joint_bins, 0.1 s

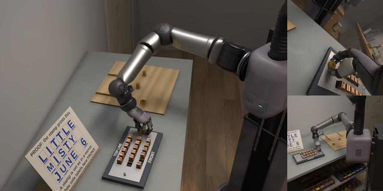R joints 114 73 43 93 -45 -75 -109, 390 -292 35, 0 0 -100, -37 93 0, 19, tips 12 25 103, 20 56 105, 5 56 105, -8 34 51. Torso joints 793. Base. Camera 1002 448 935, -51 -61 -61, -77 64 0

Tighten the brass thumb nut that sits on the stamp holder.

138 149 126 145 106 147 175 13 128 128 129 128 128 128 128 128 128 128 128 128 128 128 128 128
